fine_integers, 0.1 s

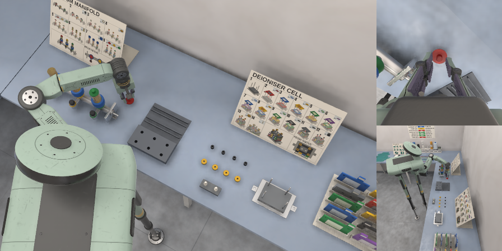R 624 -75 53, 0 0 -100, 38 -92 0, 30. Base. Camera -268 -394 1771, 40 2 -92, 1 -100 -2
62438,-7527,5272,-30785,-6144,-59,2970,0,0,0

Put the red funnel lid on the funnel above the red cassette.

62439,-7527,3872,-30784,-6140,-54,2969,-1,-1,0
